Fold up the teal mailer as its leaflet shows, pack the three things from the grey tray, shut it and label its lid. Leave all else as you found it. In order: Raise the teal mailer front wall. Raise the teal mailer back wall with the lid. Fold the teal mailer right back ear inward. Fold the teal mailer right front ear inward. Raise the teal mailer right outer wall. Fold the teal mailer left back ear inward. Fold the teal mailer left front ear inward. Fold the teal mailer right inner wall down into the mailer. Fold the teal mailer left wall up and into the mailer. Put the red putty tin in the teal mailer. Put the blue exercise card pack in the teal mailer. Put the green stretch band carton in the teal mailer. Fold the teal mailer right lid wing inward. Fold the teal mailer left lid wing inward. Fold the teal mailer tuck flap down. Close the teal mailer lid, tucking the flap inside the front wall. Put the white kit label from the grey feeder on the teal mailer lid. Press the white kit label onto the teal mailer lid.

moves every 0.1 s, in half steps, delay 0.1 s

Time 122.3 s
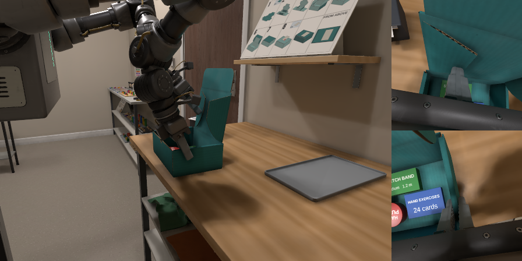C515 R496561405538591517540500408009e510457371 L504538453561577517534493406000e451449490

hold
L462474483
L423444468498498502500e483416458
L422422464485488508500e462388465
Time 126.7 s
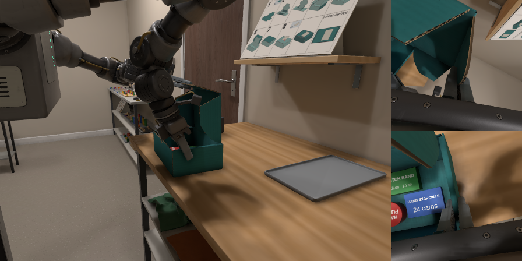C515 R496561405538591516539500408009e510457370 L496514441590517459522403509002e412506532

L502526498523500442500
L502528500526500437500
L502522502521498448510
L502512502511496473500
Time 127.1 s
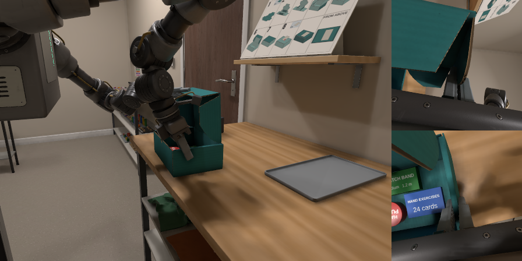C515 R496561405537591516539500408009e510457370 L495519440590486459481402492002e399535522

L504504502503496492500
hold
R502518500500500500525 L479508487504500500540
L436516464510500499540e469528488
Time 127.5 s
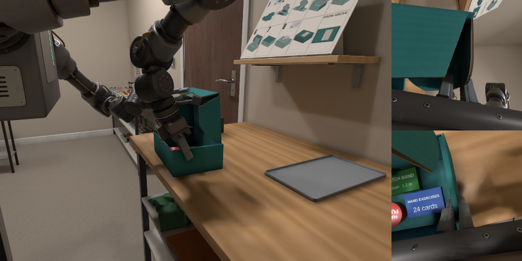C515 R496561405538591516539500408009e510457370 L495519441589481460474404489020e396539520

R491492495 L406530446527496497540e449546475
R473444491 L401544439545494496540
R483400472 L405558438559494493540
R525398445500498500500 L411574439562494492540
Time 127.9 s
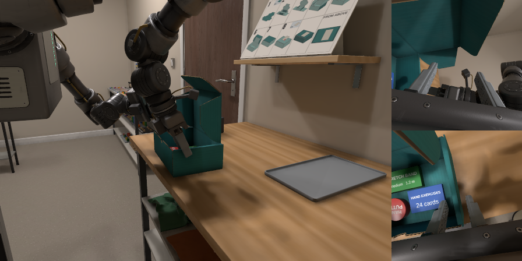C515 R493554404537591516539500408034e508453372 L477526430590489458473410466077e387548515

R577414435497500508500e525436316 L431590443557494493500
R616436446491500521500e521468299 L452604448547494494500
R631452480488500529519e510494354 L476590465533496496500
R632460526486500533500e502500450 L499550490516498498500
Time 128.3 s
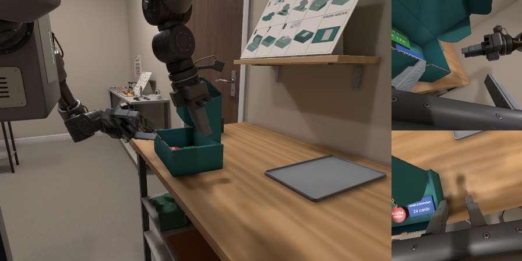C515 R510538392529595512539500408034e510439342 L464545419592499460471430435110e372559502

R612466572486500533540 L513514510
R577476610486500533540
R538488634486500529540 L505502505
R492498642489502523538
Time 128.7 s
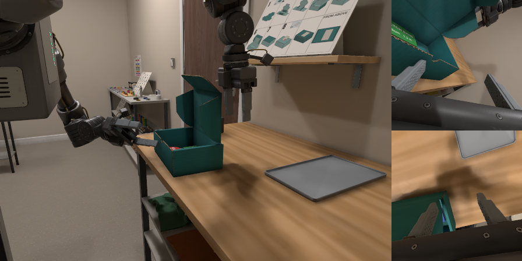C515 R530532408505600503539501408079e510440345 L465549420592500460471433432110e371560501

R454504641492502517500
R423512633495500509500
R415514602
R430510544
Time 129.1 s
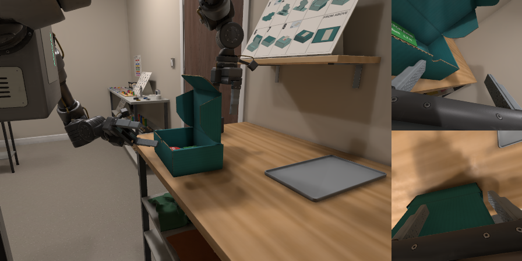C515 R517533438495600497539500408110e500447382 L465549420592500460471433432110e371560500

R448510500
R464520481 L500500496
R470532484e514510482
R475538489502500498500e514514486
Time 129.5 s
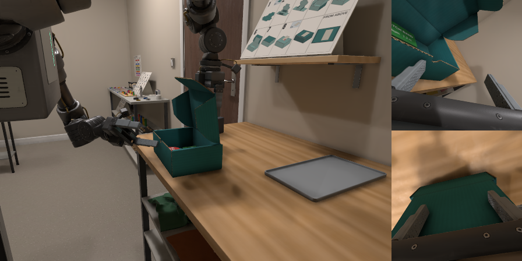C515 R509537437495600498538500408110e502448380 L465549419592501460471433432110e371560501

R479536493502500496500
R483534492502500496500
R485532492502498496500
R489532495501498494500
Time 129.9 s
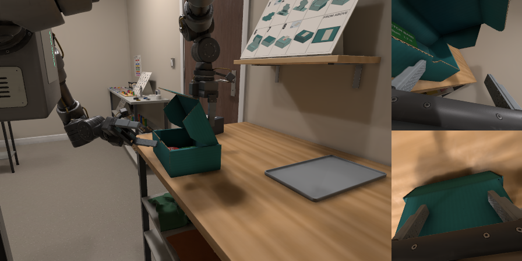C515 R506543436498600500538501407110e504450378 L465549419592501460471433432109e371560500

R492530497501498494500
R494526497
R496518498
hold
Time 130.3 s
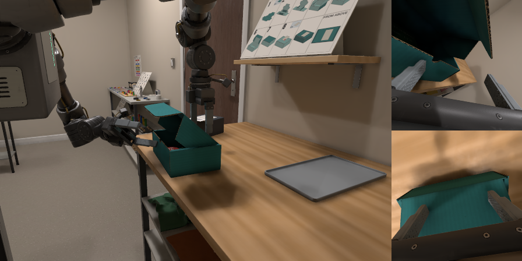C515 R504548436501600501538501408110e505453378 L465549419592501460471433432110e371560500

R502508498
R502508498500500498500
hold
R500506498498500500500
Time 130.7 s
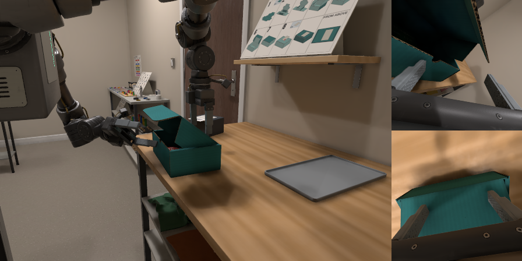C515 R504548435502600502538501408110e505453378 L465549419592501460471433432110e371560500

hold
hold
R499500496498502502500 L502488512472502511500
R495496493 L505474523443502523500
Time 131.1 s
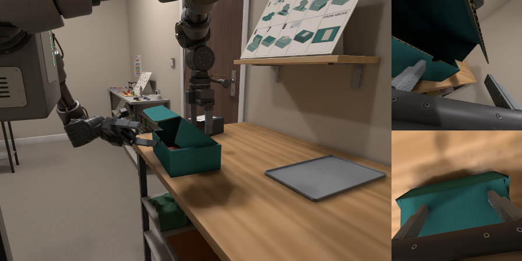C515 R504548435501600501538501407110e505453378 L465548420592500460472428437109e371560502

R495496493498502502500 L510470532428502531500e519472541
R497498496 L514474536425500533500
L517482538428500531500
L518492536434500526490
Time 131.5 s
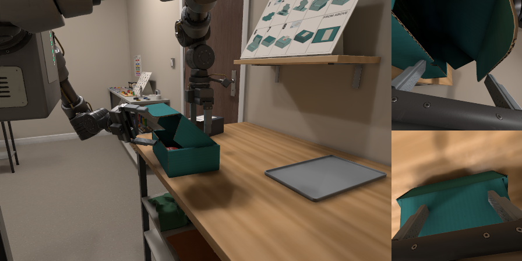C515 R504547435501600501537500407110e505453377 L467543426591501459490403476110e373555508

L509508523462500511500
L503520508490498497479
L502520502500498496500
L504516502500498504488
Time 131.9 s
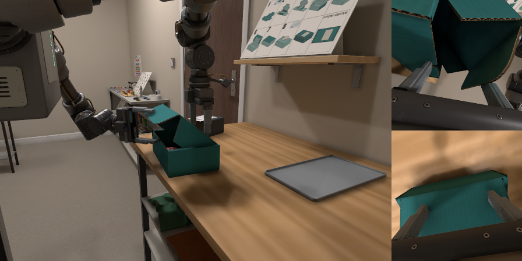C515 R504547435501600501537500407110e505453377 L468545429591497459497400499089e373552512

R500502500 L506516503497500512500
L508516503494500517492
L508514503491500525500
L510510503488500531500
